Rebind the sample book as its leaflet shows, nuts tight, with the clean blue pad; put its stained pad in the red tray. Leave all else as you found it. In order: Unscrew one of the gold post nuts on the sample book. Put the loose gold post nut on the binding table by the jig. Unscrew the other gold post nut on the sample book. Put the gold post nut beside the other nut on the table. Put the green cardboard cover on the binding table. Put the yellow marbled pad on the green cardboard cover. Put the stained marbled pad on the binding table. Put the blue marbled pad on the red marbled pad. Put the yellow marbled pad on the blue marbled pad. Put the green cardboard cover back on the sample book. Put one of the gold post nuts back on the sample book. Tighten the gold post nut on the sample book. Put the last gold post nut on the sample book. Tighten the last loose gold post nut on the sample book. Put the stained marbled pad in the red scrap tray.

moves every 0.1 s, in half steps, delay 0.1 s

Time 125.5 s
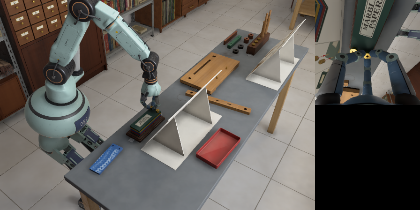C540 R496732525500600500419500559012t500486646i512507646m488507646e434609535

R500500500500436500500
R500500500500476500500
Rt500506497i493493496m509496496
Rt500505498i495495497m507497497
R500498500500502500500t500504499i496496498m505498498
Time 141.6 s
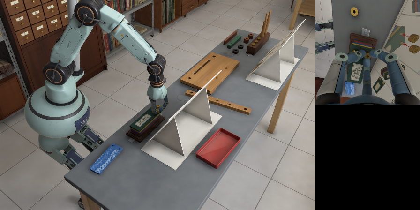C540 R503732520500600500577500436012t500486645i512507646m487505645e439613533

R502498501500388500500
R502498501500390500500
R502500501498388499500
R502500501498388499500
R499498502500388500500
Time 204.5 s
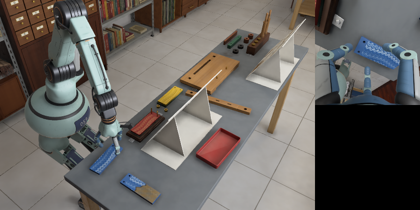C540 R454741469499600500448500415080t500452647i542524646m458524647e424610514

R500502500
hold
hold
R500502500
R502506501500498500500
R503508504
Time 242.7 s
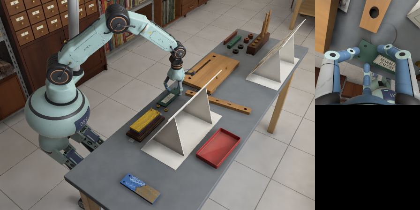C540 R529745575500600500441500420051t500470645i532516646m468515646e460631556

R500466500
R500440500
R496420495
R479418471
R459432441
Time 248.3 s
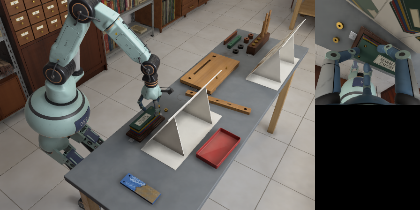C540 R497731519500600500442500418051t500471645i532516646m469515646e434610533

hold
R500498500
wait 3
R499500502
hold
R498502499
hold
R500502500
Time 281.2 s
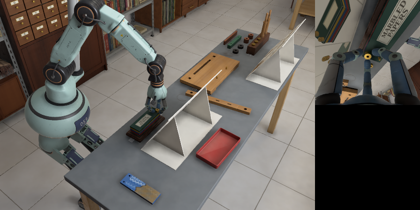C540 R503732519500600500413500549026t500480647i518511646m482510646e438612532

hold
R500500500500496500500
hold
hold
Rt500505500i496498500m504498500
hold
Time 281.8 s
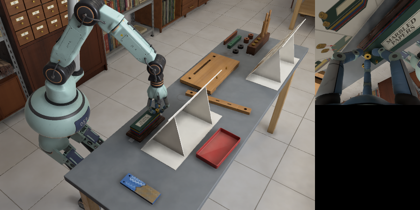C540 R503732519500600500408500538024t500480647i518510646m482510646e438612533

Rt500505500
Rt500504500i496498500m504498500
Rt500503500i496498500m504498500
Rt500501500i500499500m501500500
Rt500504498i496498498m504498498
Rt500507496i492495495m508495495
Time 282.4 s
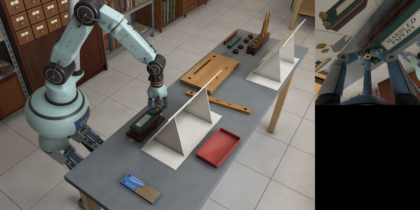C540 R503732519500600500408500538015t500486647i514508647m486508647e438612533

R500500500500508500500t500509496i490494494m511494494
R500500500500546500500t500508496
R500500500500588500500t500506497i493496496m508495496
R500498500502608501500
R500498500502614501500t500507496i491496495m508494495
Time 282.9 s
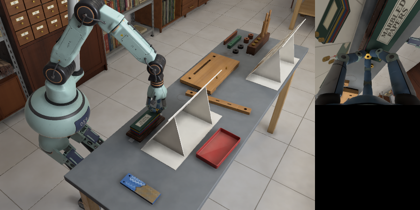C540 R503732519500600500441500581013t500487646i513507646m487508646e439612532

R500500500500612500500t500508496i489495494m509493494
R500500500500614500500i488495494
R500498500500612500500m509494495
R500498500502612501500
R500498500502612501500
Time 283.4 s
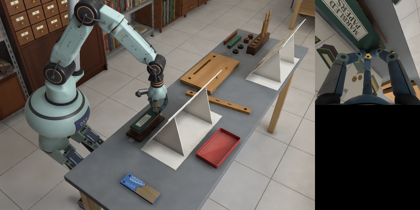C540 R503732519500600500541500591012t500487646i514507646m488507645e439612532

R500500500500612500500
R500500500500612500500
R500498500500612500500
R502498501500614500500
R502500501501612498500
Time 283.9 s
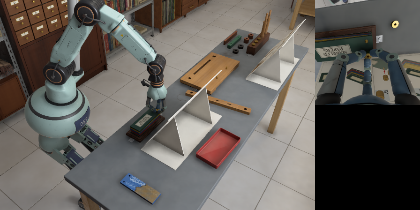C540 R503732519500600500600500509012t500487646i513507646m487506645e439612533

R500500500501612498500
R500498500502612501500m509496496
R500498500502614501500
R500500500500612500500
R500500500500612500500
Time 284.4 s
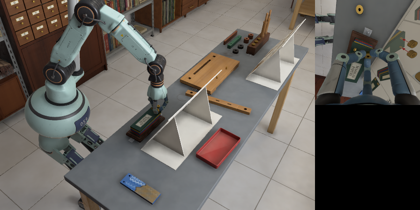C540 R503732519500600500557500418012t500487646i514507646m488507645e439612533

R501500498500612500500
R499500497500614500500
R499498497500614500500
R499498497500612500500
R500500500500614500500
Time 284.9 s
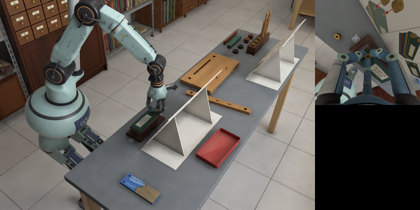C540 R503732519500600500457500410012t500487646i514507646m488507646e439612532

R500500500500612500500i487496494
R500500500500612500500
R498500499500614500500
R498498499500606500500
R498498499500564500500
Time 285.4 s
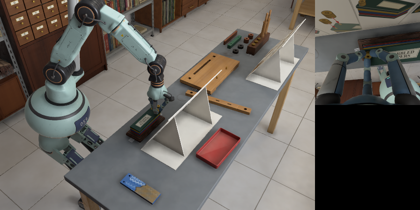C540 R504732519500600500400500490012t500487646i513507646m487506646e439613532

R498500499500524500500
hold
R500500500500500500500t501508496m510497495
R497498501500498500500t500506497i491497495m508498496
R497498501500488500500t500502499i497499499m503499499
R497500501500472500500t500499500i501500500m499500500
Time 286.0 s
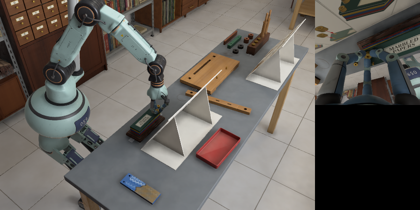C540 R503732519500600500400500500012t500487646i513507646m487507646e439612532

R499500502500434500500t500497500i503501500m497501500
R500500500500400500500t500496500i504502500m496503500
R500500500500384500500
R500500500500382500500t500496500i501501500m499502500
R500500500498380499500i501501500m499501500
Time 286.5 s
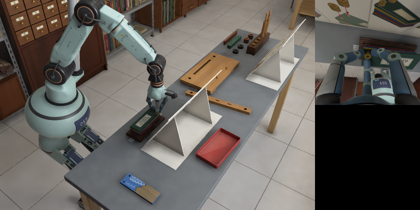C540 R503732519500600500429500430022t500482646i517509646m483509646e439612532

R500500500498382499500
R500500500500380500500t500499500m499501500
R500500500500382500500m499501501
R500500500500382500500
R500498500500380500500
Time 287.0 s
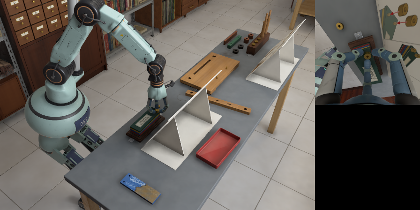C540 R503732519500600500532500405025t500480646i518510646m482510646e438612533

R500500500500382500500
R500500500500380500500
R500500500500380500500
R500500500500382500500
R500500500498380499500
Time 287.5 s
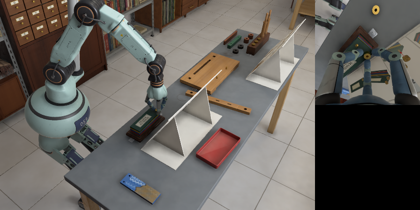C540 R503732519500600501599500487025t500480646i518510646m481510647e438612532

R500500500498382499500
R500500500500380500500
R500500500499382502500
R500500500498380499500
R500500500498380499500
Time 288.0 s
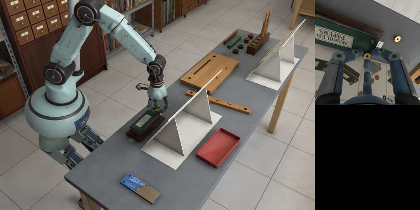C540 R503732519500600500555500583025t500480646i518510646m481510647e438612533

R500500500500382500500
R500500500500382500500
R500500500500380500500
R500498500498380499500
R500500500498382499500
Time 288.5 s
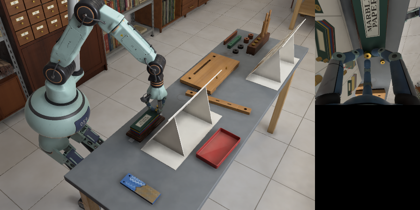C540 R503732519500600500449500586025t500480646i518510646m481510647e438612533

R500500500500390500500
R500500500500432500500
R500500500500474500500
hold
hold
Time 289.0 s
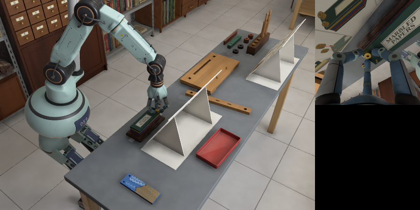C540 R503732519500600500408500538025t500480646i518510646m481510647e439612533

Rt500504501i497498501m505498500
hold
Rt500505500i496498500m505497500
Rt500505500i495497500m505497500
Rt500504498i496498498m504498498
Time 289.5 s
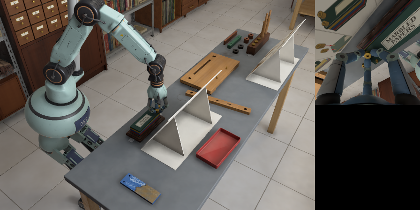C540 R503732519500600500408500538016t500484647i514508647m487508647e439612533

Rt500506497i492496496m507496496
R500500500500508500500t500507496i491495495m508495495
R500500500500546500500
R500498500500588500500
R500498500500608500500i491495495
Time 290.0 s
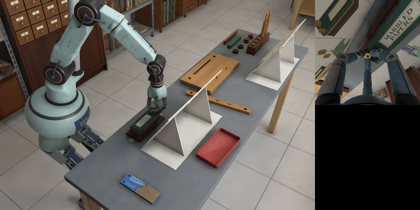C540 R503732519500600500426500567013t500486646i514507646m488507646e439612533

R500500500500612500500t500507496i489495494m508494495
R500500500500612500500t500508496i488494494m510493494
R500498500500612500500t500509496i488494494
R500498500500612500500
R500498500502614501500
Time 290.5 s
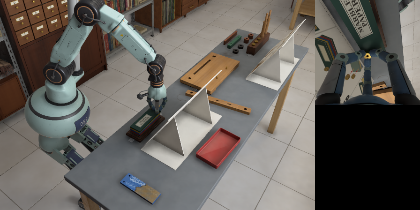C540 R503732519500600500520500598012t500486646i513507646m488507646e438612533

R500498500502614501500
R500500500500614500500
R500500500500612500500
R500498500500614500500
R500498500500612500500
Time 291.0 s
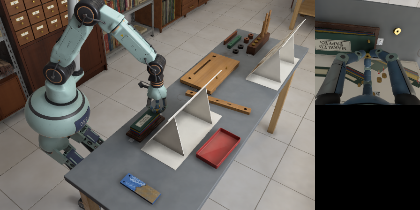C540 R503732519500600500596500529012t500486646i513507646m488507646e439612533

R499498502501612498500
R500500500501614498500
R500498500502614501500
R500498500502612501500
R500500500500614500500
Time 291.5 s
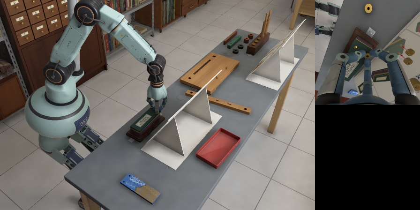C540 R503732519500600500573500432012t500486646i513507646m488507646e439612532

R500500500500614500500
R500498500500612500500i488495493m509492494
R500498500500612500500
R499498502500612500500
R499500502500612500500
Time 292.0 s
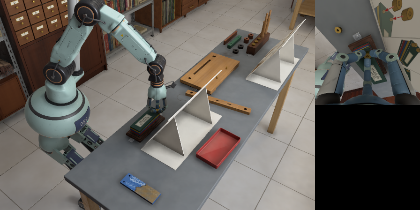C540 R503732519500600500477500403012t500486646i513507646m488507646e439612533

R500500500500612500500
R500498500500614500500
R500498500500614500500
R500498500500612500500
R500500500500604500500
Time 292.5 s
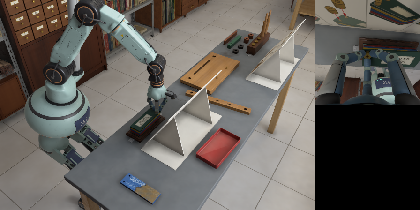C540 R503732519500600500404500472012t500486646i512507646m488507646e439612532

R500500500500566500500
R500498500500524500500
Rt500507496i491495495m508494495
R500498500500500500500t500506497i493496496m506495496
R500498500500498500500t500505498i494497497m505496497
R500498500500488500500t500502499i498499499m502499499
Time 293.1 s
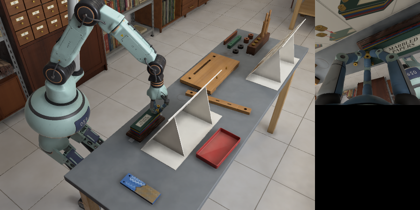C540 R503732519500600500400500501013t500486646i513507646m487507646e439612532

R498498499500472500500t500499500i501501500m499500500
R498500499500438500500t500497500i503501500m498501500
R498500499500404500500t500496500i504502500m497502500
R500500500500388500500i503502500
R500500500498382499500t500498500m498502500
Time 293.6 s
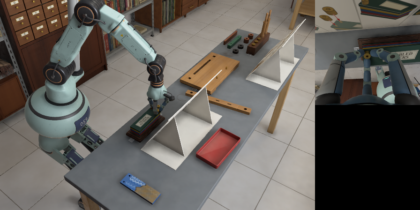C540 R503732519500600500414500449020t500482646i516509646m484508646e439612532

R500500500498382499500t500498500i501501500m498502500
R500500500500384500500
R500500500500386500500
R500500500500384500500i501500500
R500500500500384500500
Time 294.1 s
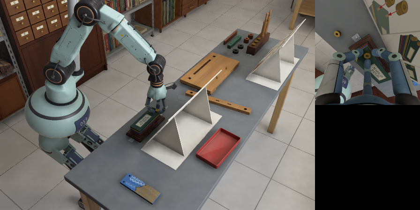C540 R503732519500600500506500400025t500479646i517510646m482510646e438612533

R500500500500384500500
R500500500500384500500
R500500500500382500500
R500500500500384500500
R500500500498384499500
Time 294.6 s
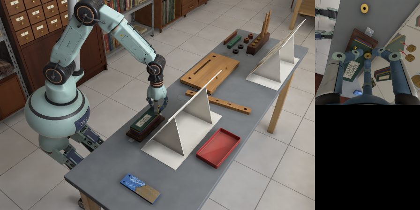C540 R503732519500600500591500459025t500479646i518510646m482510646e438612532

R500500500498382499500
R500500500499384502500
R500500500499384502500
R500500500500382500500
R500500500500384500500
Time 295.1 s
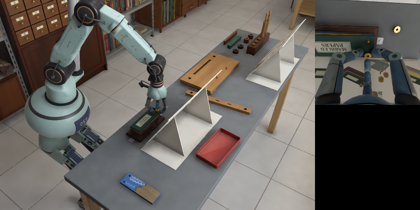C540 R503732519500600500578500562025t500479646i518510646m482510646e439612532

R500500500498384499500
R500500500498384499500
R500500500500392500500
R500500500500432500500
hold
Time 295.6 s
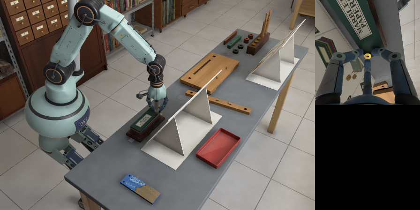C540 R503732519500600500487500599025t500479646i518510646m482510646e439612532

R500500500500496500500
hold
hold
Rt500505500i497498500m504498500
hold
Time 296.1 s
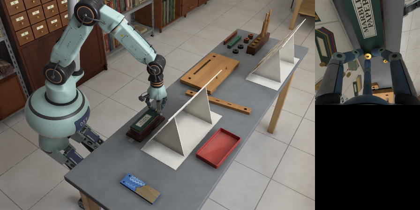C540 R503732519500600500483500599024t500480646i517510646m483510646e439612532

Rt500505500m504498500
Rt500505500i497498500m504498500
Rt500503500i497498500m504498500
Rt500499500i497498501m499500500
Rt500503498i498499499m504498498
